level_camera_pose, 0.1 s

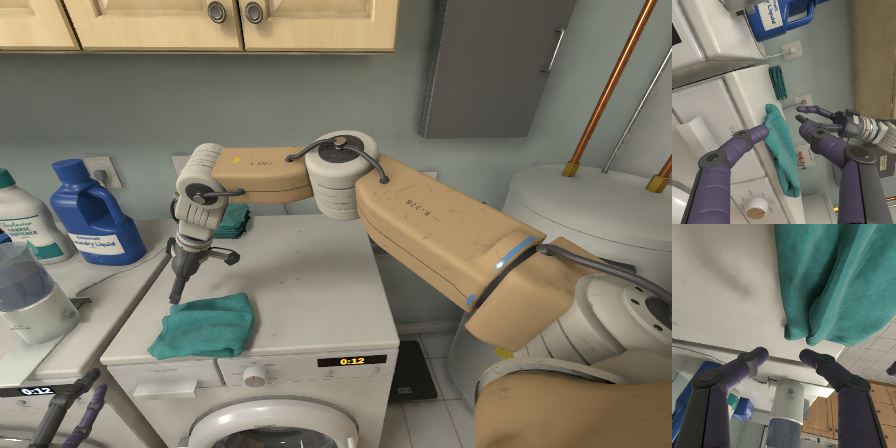R -327 413 417, -47 88 11, 7 16 -98, 32, tips 0 -25 146, 0 24 147. L -384 447 228, -2 -1 100, 23 -97 -1, 31, tips 0 24 146, 0 -24 147. Base. Head -45 31. Camera 500, 0 52 85, 100 0 0
R418603354453588511507516402032t500500500i500500500 L404612307498499600523403499031t500500500i500500500 B500500500 E500500

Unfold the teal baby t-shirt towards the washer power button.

R417605354453588511508516402031 L407614309504502600529404501033t500501500
